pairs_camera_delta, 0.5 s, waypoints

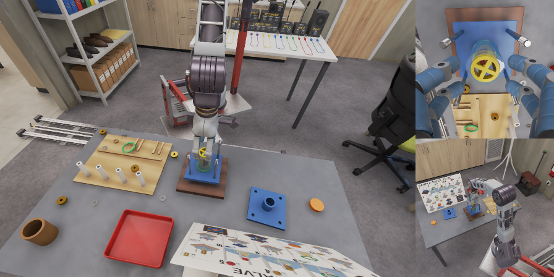R -8 30 598, -4 68 73, -16 72 -67, 56, tips 19 -36 146, 18 36 146, -18 36 146, -18 -36 146. Base. Camera 1422, 4 -68 -73

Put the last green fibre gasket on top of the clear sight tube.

position x=-48 y=-41 z=-17 rotation rx=+0.6 ry=-4.6 rz=-6.9 grip=+1 thumb thumb_x=+0 thumb_y=-1 thumb_z=+0 index index_x=+0 index_y=+1 index_z=+0 middle middle_x=+0 middle_y=+0 middle_z=+0 ring ring_x=+0 ring_y=-1 ring_z=+0 | base forward=+0 left=+0 turn_left=+0.0
